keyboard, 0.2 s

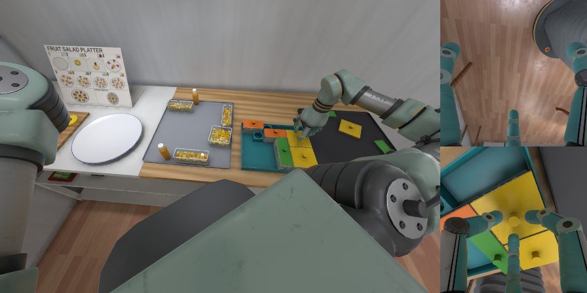R 360 499 422, -2 100 1, 48 2 -88, 35, tips 0 -25 146, 23 13 146, -22 13 146. L -469 310 -35, 0 100 0, 85 0 52, 142, tips 0 82 147, 71 -41 147, -71 -41 147. Base. Head -31 54. Camera 584, 0 81 58, 100 0 0

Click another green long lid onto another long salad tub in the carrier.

R> d18 r13 s9 z3 thumb 0 -1 1
